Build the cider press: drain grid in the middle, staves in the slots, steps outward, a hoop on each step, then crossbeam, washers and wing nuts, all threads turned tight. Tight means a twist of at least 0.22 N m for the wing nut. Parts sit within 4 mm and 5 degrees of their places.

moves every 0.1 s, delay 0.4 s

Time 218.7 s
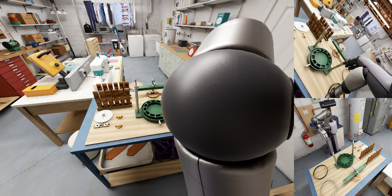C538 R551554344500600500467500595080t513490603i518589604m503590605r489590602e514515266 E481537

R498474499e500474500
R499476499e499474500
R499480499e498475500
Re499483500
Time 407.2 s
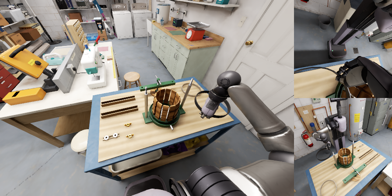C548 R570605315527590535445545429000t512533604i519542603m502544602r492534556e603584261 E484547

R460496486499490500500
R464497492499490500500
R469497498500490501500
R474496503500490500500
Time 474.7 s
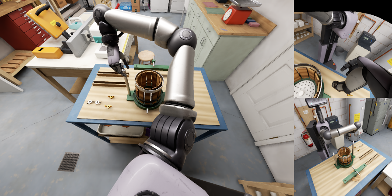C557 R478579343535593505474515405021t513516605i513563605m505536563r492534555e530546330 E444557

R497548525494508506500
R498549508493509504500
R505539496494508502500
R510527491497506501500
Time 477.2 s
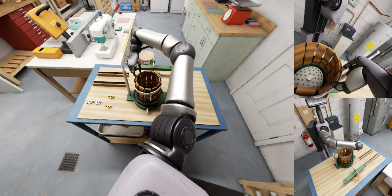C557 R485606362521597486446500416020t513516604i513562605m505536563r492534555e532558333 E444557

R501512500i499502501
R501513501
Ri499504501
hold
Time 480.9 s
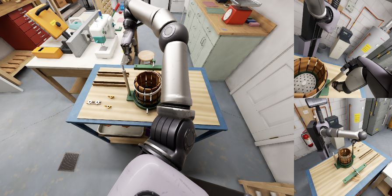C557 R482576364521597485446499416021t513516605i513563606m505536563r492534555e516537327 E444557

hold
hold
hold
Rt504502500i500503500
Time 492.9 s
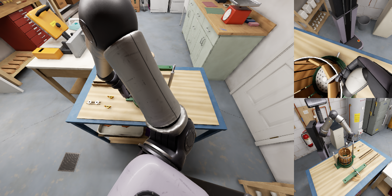C557 R483617337562556555496572431000t517536568i517528599m505537562r491534555e484519297 E444557

Ri492540507
R498504499
R498501499
R496497498
R495494496i493539506
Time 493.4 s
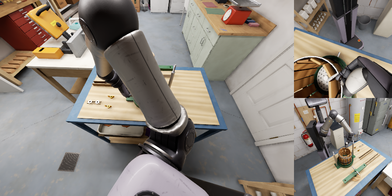C557 R483616337562556555497572431000t517536568i516530600m505537562r491534555e484519297 E444557

R492494493i493538504
R489494490i494536503
R489496489i494532502
R489497490i494531501
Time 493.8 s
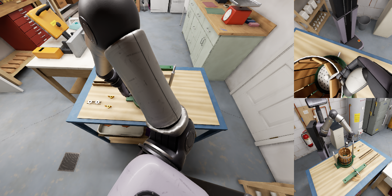C557 R483614337562556555497572430000t517537568i515539604m505537562r491534555e485517295 E444557

R490499491i495527501
hold
Ri495524501
Ri496523501
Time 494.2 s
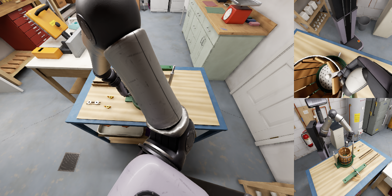C557 R481612335562556555497572430000t517537568i514545606m505537562r491534555e484516293 E444557

Ri496522501
hold
Ri496520501
Ri496519501
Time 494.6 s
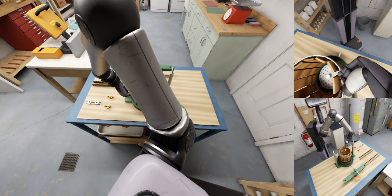C557 R481612335563555555498572431000t517537568i514546606m505537562r491534555e484516293 E444557

Ri496518501
R495501496i497517501
R496501498i497516501
R497500500
R497499500i497515501
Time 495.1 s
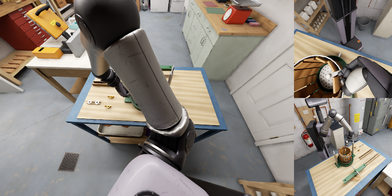C557 R481612335562556555497572430000t517537568i513546606m505537562r491534555e485516293 E444557

R497497500i497513501
R497495499i497512501
R497495499i498510501
R497496498i498507500
Ri499504500
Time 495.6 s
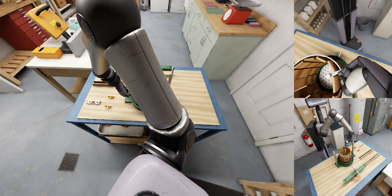C557 R481612336562556555497572430000t517537568i513548607m505537562r491534555e485516294 E444557

Ri499503500
R497498497i499502500
Ri500496499
Ri501492498
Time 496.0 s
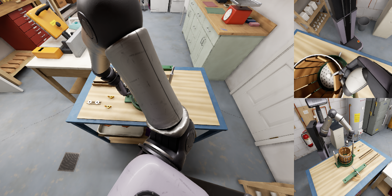C557 R481611336562556555497571430000t517537568i513551607m505537562r491534555e486516294 E444557

Ri501491498
hold
R498496497
R496492496
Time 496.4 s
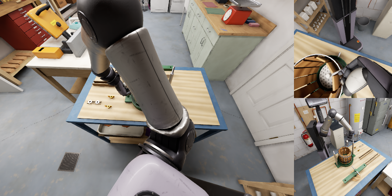C557 R481610336562556555497571430000t517537568i514545606m505537562r491534555e487516294 E444557

R494488494
R494488494
R496491495
hold
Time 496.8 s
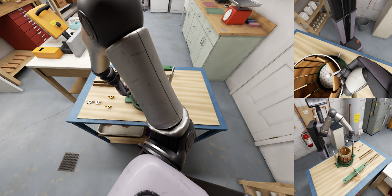C557 R480610335562556555497571430000t517537568i514540605m505537562r491534555e487515293 E444557

hold
hold
R494506500500505498500
R487513502500508496500
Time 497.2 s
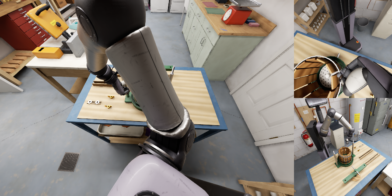C557 R479606334562556555497571430000t517537568i514540605m505537562r491534555e488514292 E444557

R478524507500505496500
R474530512500498499500
R481532516499494502500
R493529518499494505500
R505523514
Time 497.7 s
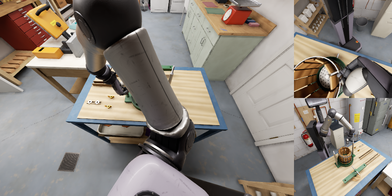C557 R475610335567554550495571430000t517537568i514540605m505537562r491534555e482519295 E444557

R511516508
R509508502
R505503499
hold
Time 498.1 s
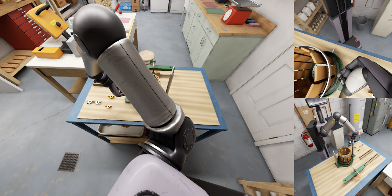C557 R471621341562557554497570429000t517537568i514540605m505537562r491534555e478526301 E444557

hold
hold
R503499500
R506498500
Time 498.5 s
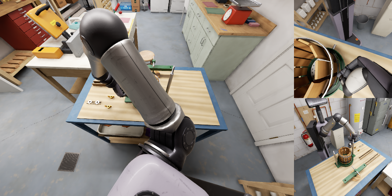C557 R474623342562557554497571429000t517537568i514540605m505537562r491534555e478527302 E444557

R509498501
R509497501
R507495500
R504493500
R502492499
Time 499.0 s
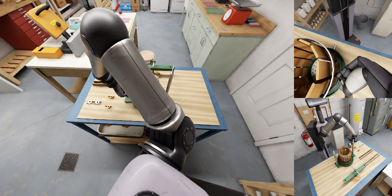C557 R475623342562557554497571429000t517537568i514540605m505537562r491534555e479526302 E444557

R501492499
R501491499i500498499
R501491499
Ri501496499
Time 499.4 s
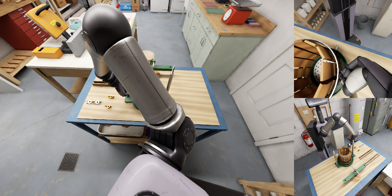C557 R477622343562557554496571429000t517537568i514542605m505537562r491534555e481525302 E444557

R501496498i501493498
hold
R501498498i501494498
Ri501495498
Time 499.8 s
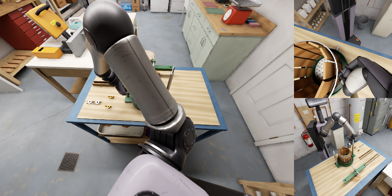C557 R477619343562557554496571429000t517537568i514544606m505537562r491534555e482523301 E444557

hold
R502502499i500498499
R502504499i501497499
R503506500
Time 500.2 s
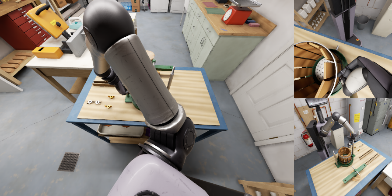C557 R477619343562557554496571429000t517537568i514540605m505537562r491534555e483523301 E444557

R504506501i500497499
R505504502i500499499
R506501502
R506497501
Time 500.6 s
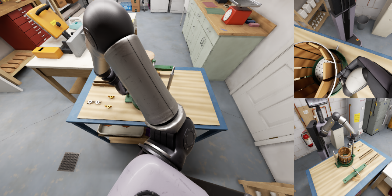C557 R477620343562557554496571429000t517537568i515537604m505537562r491534555e482524302 E444557

R506495501i500501500
R505493500
R505493500
R505494499500500500500i500501500
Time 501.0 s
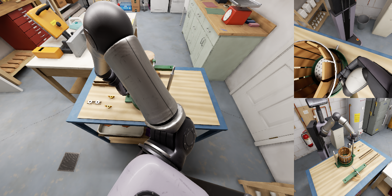C557 R478621343562557554497571429000t517537568i515536603m505537562r491534555e482524302 E444557

hold
R505498499i500501500
hold
hold
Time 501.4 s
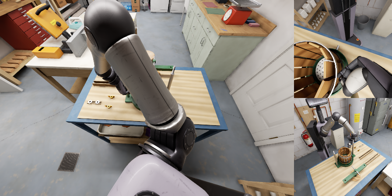C557 R478619343562557554497571429000t517537568i515539604m505537562r491534555e483523301 E444557

R497499494
R490500489
R489500489
hold
Ri500501500
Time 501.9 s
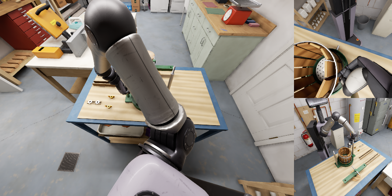C557 R477618342562557554496571429000t517537568i515540604m505537562r491534555e483523301 E444557

hold
Ri500501500
R499498497i499500500
R495489493500499501500i499500500
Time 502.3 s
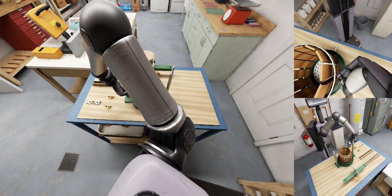C557 R474619341562557554497571429000t517537568i515539604m505537562r491534555e481523300 E444557

R492479489499498502500i500501501
R497464489495493506500i500502501
R506453492492488509500
R517446498488485513500
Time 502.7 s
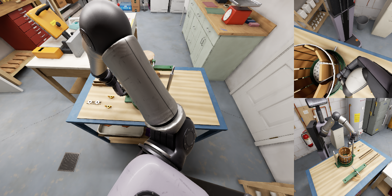C557 R474618340561557554497570429000t517537568i515538604m505537562r491534555e481523300 E444557

R524445503485486513500
R528448508481491512500
R529451511478497510500e556497511
R527456512479500509500e538500507
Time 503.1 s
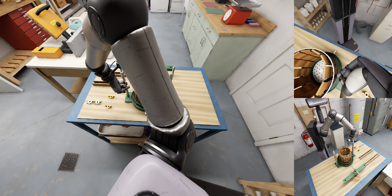C557 R474604338549567556499564423000t517537568i515540605m505537562r491534555e495514297 E444557

R525460511482501509500e514496494
R521464508486500509500e493491481
R518467505490499510500e484489476
R515471503494498511500e484491477
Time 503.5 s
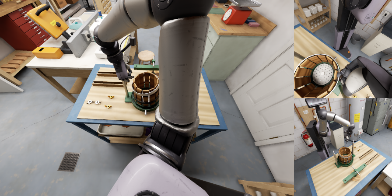C557 R483587341534585540497544410000t517537568i515540605m505537562r491534555e515511299 E444557

R513475503496497511500e488494482
R512479502497496510500e491496485
R510482501498496509500e493497489
R506488500499497506500e495498493
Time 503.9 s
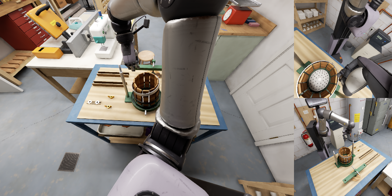C557 R491575343521594527493529405000t517537568i515540605m505537562r491534555e513508293 E444557

hold
hold
hold
hold
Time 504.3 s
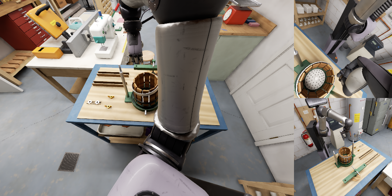C557 R493569344510596525494526404000t517537568i515540605m505537562r491534555e510506288 E444557

hold
hold
R500500499
hold
hold
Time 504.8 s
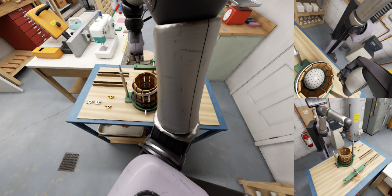C557 R494570344510596525494526404000t517537568i515540605m505537562r491534555e510506288 E444557

Rt500500502i499503501
Rt499498514i498515503
Rt498484532i498532503
Rt496464534i498540500
Rt496455523i499538497
Rt498467508
Rt499482499
